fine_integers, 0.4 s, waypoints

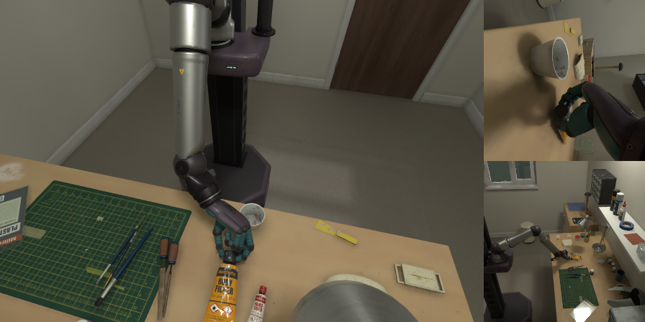R 689 222 32, 64 5 -76, -7 100 1, 25, tips 15 27 124, 24 67 125, 6 67 125, -10 40 62, -21 40 56. Camera 928 297 632, -66 -14 -73, -23 97 1
68860,22197,3214,-858,24388,396,2477,1533,2704,12384,2416,6672,12526,565,6689,12487,-993,4013,6170,-2098,3977,5595

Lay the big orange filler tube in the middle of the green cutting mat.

69018,22177,3616,-860,24395,401,972,1807,5309,11437,2177,5194,12116,513,5318,11997,-984,4103,5734,-2092,3979,5263
